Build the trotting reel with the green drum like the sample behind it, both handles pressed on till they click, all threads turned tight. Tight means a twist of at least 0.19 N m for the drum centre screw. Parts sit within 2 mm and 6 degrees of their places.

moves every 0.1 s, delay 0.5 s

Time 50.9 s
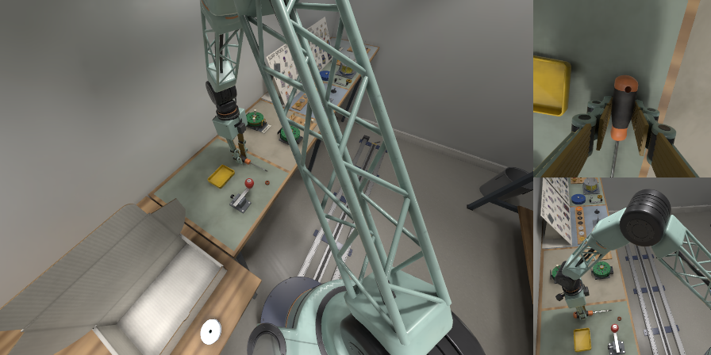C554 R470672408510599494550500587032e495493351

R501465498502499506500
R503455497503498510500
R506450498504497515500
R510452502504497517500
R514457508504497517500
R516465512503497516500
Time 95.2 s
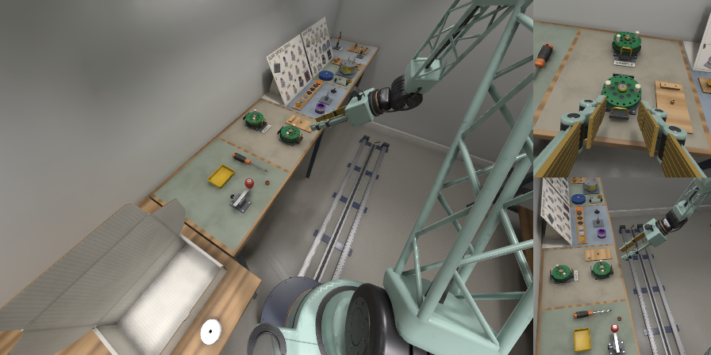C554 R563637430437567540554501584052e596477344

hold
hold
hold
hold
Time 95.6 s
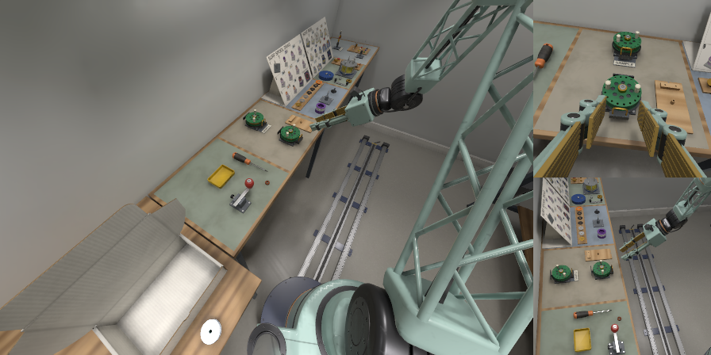C554 R563637430437567540554501584052e596477344

hold
hold
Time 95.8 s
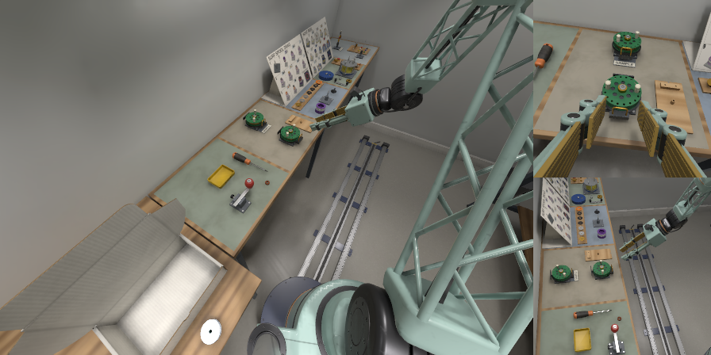C554 R563637430437567540554501584052e596477344

hold
hold
hold
hold
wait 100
done
